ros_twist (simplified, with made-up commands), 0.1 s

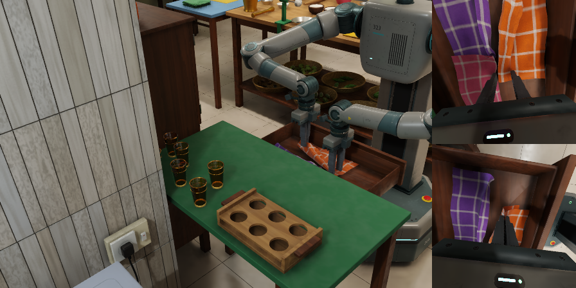R 454 -136 681, 0 0 -100, -100 0 0, 3. L 496 53 655, 0 0 -100, -100 1 0, 39. Base. Camera 1695 837 1648, -53 -67 -52, -76 65 -7

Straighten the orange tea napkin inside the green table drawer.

right_twist: {linear: {x: 0.000, y: 0.000, z: 0.000}, angular: {x: 0.00, y: 0.00, z: 0.00}}
right_gripper: {position: 0.002}
left_twist: {linear: {x: 0.001, y: 0.000, z: -0.009}, angular: {x: 0.00, y: 0.00, z: 0.00}}
left_gripper: {position: 0.039}
cmd_vel: {linear: {x: 0.000, y: 0.000}, angular: {z: 0.00}}
